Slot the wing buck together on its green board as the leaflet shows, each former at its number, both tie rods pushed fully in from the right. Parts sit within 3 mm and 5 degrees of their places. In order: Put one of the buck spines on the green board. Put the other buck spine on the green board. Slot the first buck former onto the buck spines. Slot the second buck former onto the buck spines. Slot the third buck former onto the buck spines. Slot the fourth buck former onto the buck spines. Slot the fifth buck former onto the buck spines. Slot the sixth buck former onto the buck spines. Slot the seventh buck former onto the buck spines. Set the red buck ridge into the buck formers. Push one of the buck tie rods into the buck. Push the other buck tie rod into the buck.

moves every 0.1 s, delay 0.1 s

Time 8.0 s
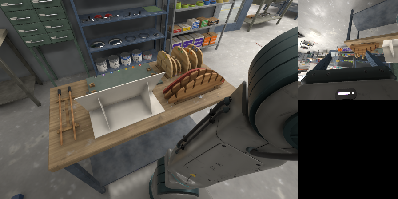C548 R621587275512567573402519498110e538524270

hold
R500497500
R500491500e500491500
R500483500e500482500
R500476500e500477500
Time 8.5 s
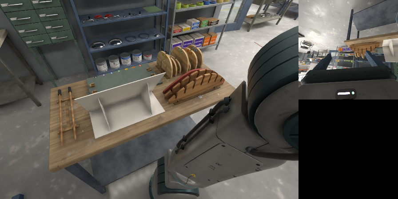C548 R621587275512567573402519498110e537524270

R500474500e499478500
R500475500e499478500
R500478500e500478500
R500478500e500478500
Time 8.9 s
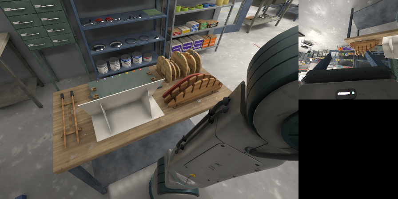C548 R621585275512567573402519498110e537524270

R500481500e501479500
R500488500e502482500
hold
hold
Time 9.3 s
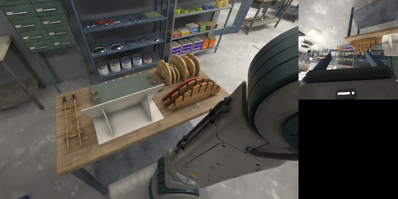C548 R621587275512567573402519498110e538524270

hold
hold
hold
R497504511497497501460
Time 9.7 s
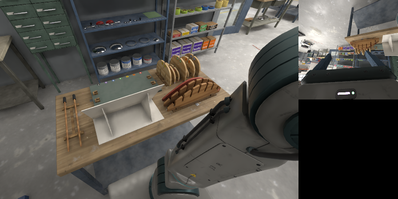C548 R621587275512567573402519498110e538524270

R493510523495493503460
R490515534492489504460
R489518539490486504500
R486519541489485504500
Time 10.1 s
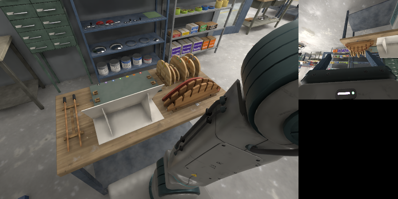C548 R617593288498575566402513482101e537524273

R484519540489485503460
R482517538489485502460
R482516536489485501467
R481516534489486499500
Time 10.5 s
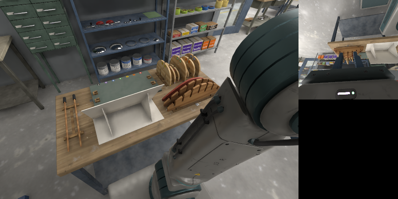C548 R610600304483584551409506460028e536524276

R481515532489485498500
R480513530489485497500
R480513530490485497500
R479513529490485497500
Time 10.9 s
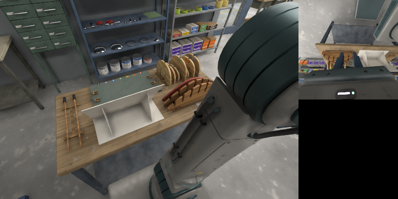C548 R602606317477591533419501441028e534524278

R479512527490485496500
R479510526491485494500
R479509525492484494500
R479509524493484493500
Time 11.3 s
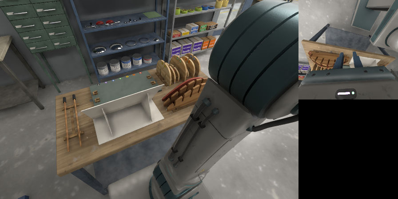C548 R593611328478596515435497424028e532523281

R479509524493484493500
R478507524494484492500
R478506523495485492500
R478506523495484492500
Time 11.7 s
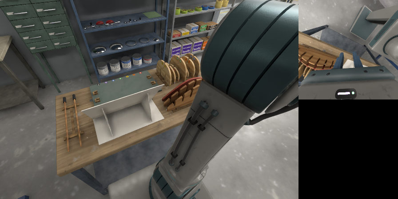C548 R584614338487599502454496412028e530523282

R478506523496484492500
R477505522497484491500
R476504522498484491500
R475503521498484491500
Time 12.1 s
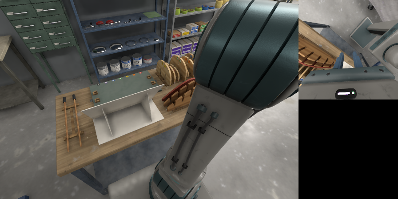C548 R574616347500600496475496403028e527523283

R475503522499484491500
R474502521500484492500
R472501520500483492500
R472501521501483492500
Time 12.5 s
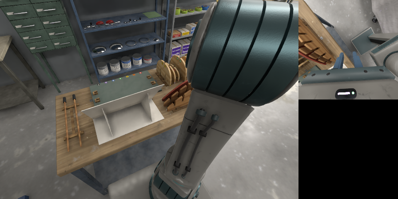C548 R563617356514599496498497400028e525523284

R471501521502483492500
R469500519502483492500
R467499518503484492500
R467499518503484493500
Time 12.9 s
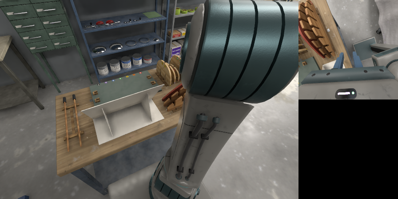C548 R551617364525597504522498403028e522523283

R468500517503484494500
R473500513503487495500
R480499509502490497500
R490499504501495498500
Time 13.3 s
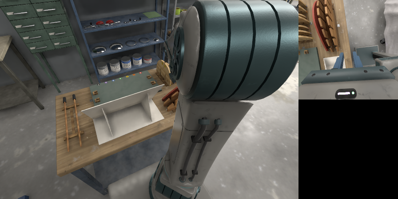C548 R539617370531594513540500409028e520523283

R497500502
hold
hold
hold
B500500496
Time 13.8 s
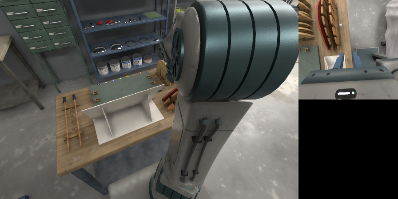C548 R538617370532594514542499409028e520523283

B500500490
B499500481
B499500472
R501500500 B498500464
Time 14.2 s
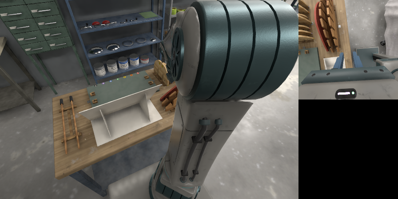C548 R538617370532594514542499409028e520523283

R501500500 B498500458
B498500452
B498500446
B497500439
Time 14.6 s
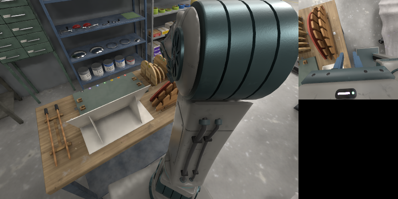C548 R539617370532594514542499409028e520523283

B497500434
R501500499 B497500429
B497500424
B497500420
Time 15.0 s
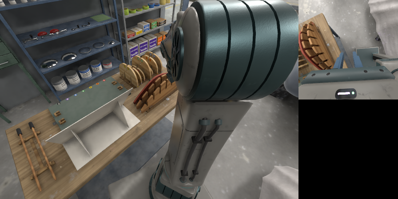C548 R539617370532594514542499409028e520523283

B496500417
B496500415
B496500412
B496500411
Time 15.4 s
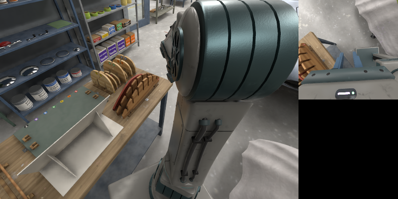C548 R539617370531594514542499409028e520523283

B496500411
B496500411
B496500412
B496500414
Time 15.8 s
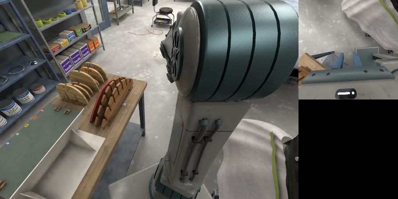C548 R539617370531594514542499409028e520523283

B497500417
B497500420
B497500424
B496500429
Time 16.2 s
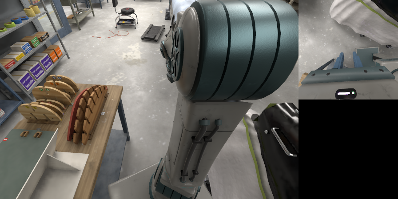C548 R539617370531594514542499409028e520523283

B497500434
B497500440
B498500446
B498500453
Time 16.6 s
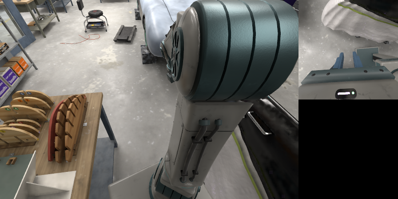C548 R539617370531594514542499409028e520523283

B498500460
R499500501 B498500467
B498500475
B499500482
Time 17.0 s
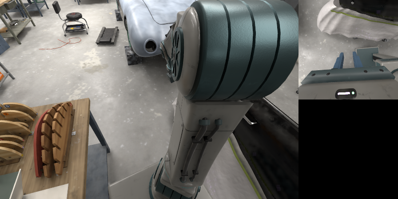C548 R539617370531594514542500409028e520523283

R499500500 B500500490
B503500497
B513500501
R500500500 B529500501
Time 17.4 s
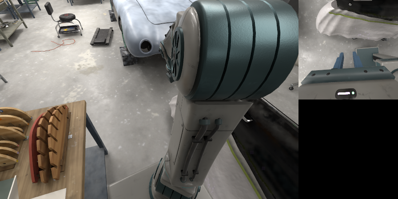C547 R538617371531594514542500409028e520523284

B544500501
B554500501
B558500501
B557500501
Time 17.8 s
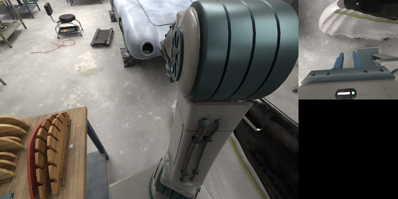C548 R538617370531594514542500409028e520523283

B550500501
B538500500
B522500500
B507500502
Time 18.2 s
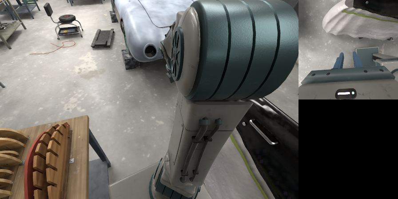C548 R538617370532594514542499409028e521523282

B500500508
B498500518
B499500530
B500500542
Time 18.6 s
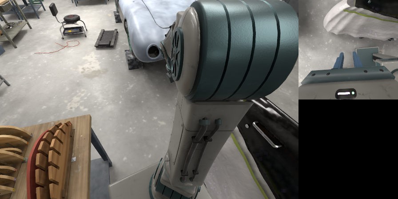C548 R538617370531594514542499409028e520523283

R499500500 B501500552
R499500500500499500500 B500500560
R499500500 B500500567
B500500573
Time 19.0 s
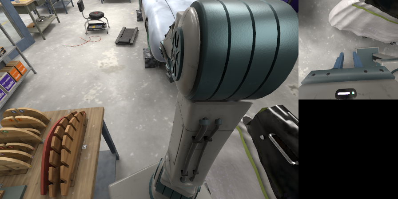C548 R538617370531594514542499409028e520523283

B500500578
B500500582
B500500584
B500500584
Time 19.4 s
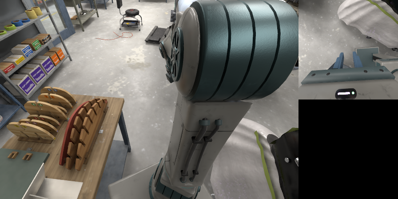C548 R538617370531594514542499409028e520523283

B500500582
R500500500 B501500579
B501500575
B500500569
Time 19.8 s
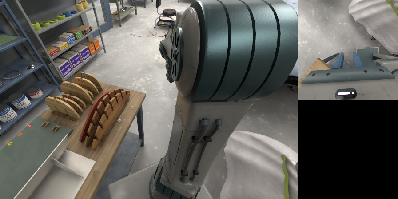C548 R538617370531594514542499409028e520523283

B500500561
B500500552
B500500543
B500500533
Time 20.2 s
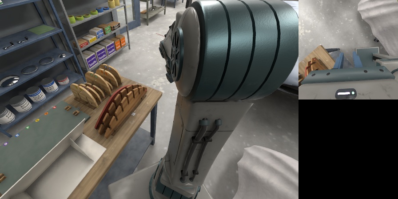C548 R538617370531594514542499409028e520523283

R501500500 B500500522
R501500500 B500500511
R502500500 B502500507
B505500515
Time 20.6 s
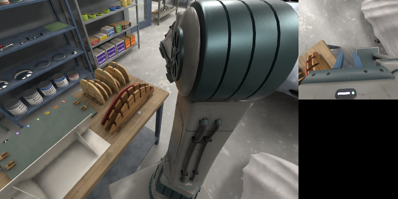C548 R538617370531594514542500409028e520523283

R500500501500501500500 B510500530
R498500501 B515501547
R498500501500500500500 B519501559
R498500500 B522502568
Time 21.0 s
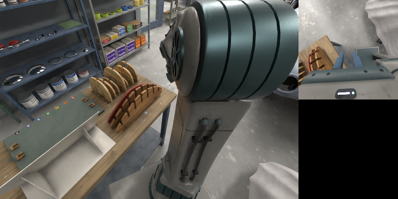C548 R538617370531594514542500409028e520523283

B524502573
B525502577
B525502576
R500500500 B524502573
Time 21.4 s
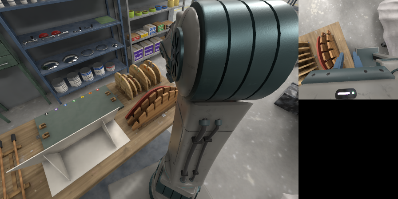C548 R538617370531594514542500409028e520523282

B521502566
B518501556
B515501544
B511501530
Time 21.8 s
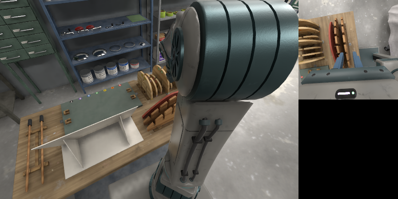C548 R538617370531594514542500409028e520523283

R501500500 B505501516
R502500499
hold
hold
